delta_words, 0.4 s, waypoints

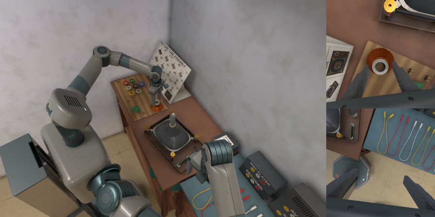R 160 765 269, 0 100 0, 63 0 -78, 128. L -28 1065 979, 0 100 0, -51 0 -86, 64. Base. Camera 1144, 1 76 65, 100 -2 0

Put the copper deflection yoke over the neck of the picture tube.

R right 0 L down 22 away 1 B500500500
